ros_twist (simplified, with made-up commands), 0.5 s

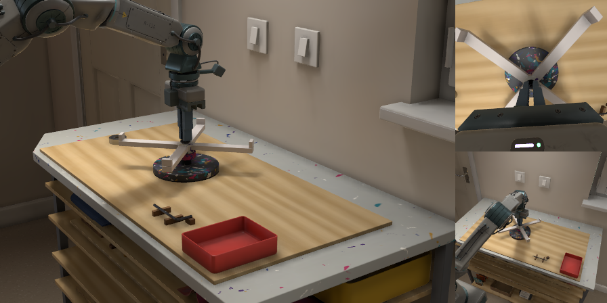R 671 -87 98, 0 2 -100, -2 -100 -2, 8. Camera -108 -1462 599, 52 79 -33, 84 -55 -1

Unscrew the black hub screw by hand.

twist: {linear: {x: 0.000, y: -0.002, z: 0.000}, angular: {x: 0.00, y: 0.00, z: 0.00}}
gripper: {position: 0.023}
